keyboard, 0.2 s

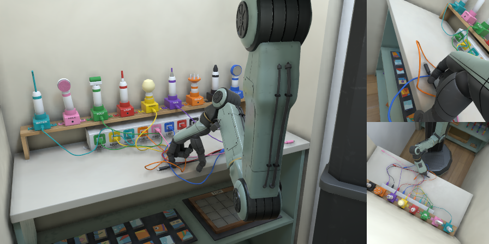R 0 516 967, -2 100 -6, -95 0 32, 45, tips 19 11 146, 20 98 148, 8 52 90, -14 49 80. Base. Camera 533, -1 35 94, 100 2 0

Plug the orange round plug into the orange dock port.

> r6 s1 z2 index 0 2 1
